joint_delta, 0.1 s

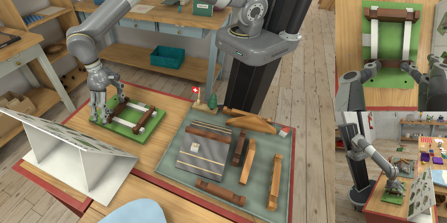R joints 24 63 32 61 -43 84 -53, 731 -40 74, -13 21 -97, 85 52 0, 52, tips 0 -39 176, 30 102 173, 0 36 178, -30 102 173. Torso joints 752. Camera 817 610 633, -32 -62 -71, -86 51 -5

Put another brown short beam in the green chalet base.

R500501500500500499500506t500496500i500520486m500505500r500520486
